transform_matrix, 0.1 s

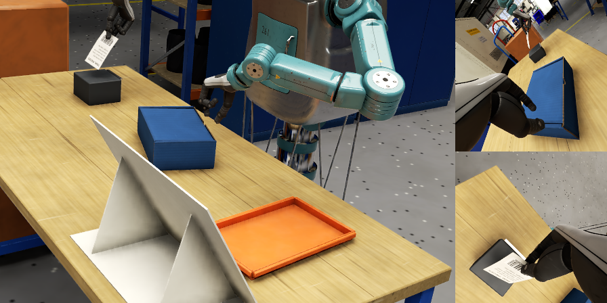R 453 -422 199, 52 13 -85, -85 -7 -53, 0, tips 15 41 124, 17 49 125, 6 44 63. L 414 166 152, 6 -16 -99, -34 92 -17, 10, tips 15 -29 125, 15 -64 125, 6 -43 74. Base. Camera 1255 1562 765, -50 -77 -40, -86 50 9
right matrix: 0.129 -0.847 0.516 0.453 -0.989 -0.071 0.130 -0.422 -0.073 -0.527 -0.847 0.199; gripper: 0.000; thumb: 0.015 0.041 0.124; index: 0.017 0.049 0.125; middle: 0.006 0.044 0.063
left matrix: -0.939 -0.339 0.059 0.414 -0.344 0.925 -0.162 0.166 0.001 -0.172 -0.985 0.152; gripper: 0.010; thumb: 0.015 -0.029 0.125; index: 0.015 -0.064 0.125; middle: 0.006 -0.043 0.074
base: 0.000 0.000 0.000

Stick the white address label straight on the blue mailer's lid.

right matrix: 0.129 -0.847 0.516 0.453 -0.989 -0.071 0.131 -0.422 -0.074 -0.527 -0.847 0.200; thumb: 0.018 0.070 0.110; index: 0.022 0.021 0.110
left matrix: -0.939 -0.339 0.058 0.415 -0.344 0.925 -0.162 0.166 0.001 -0.172 -0.985 0.152; thumb: 0.015 -0.029 0.124
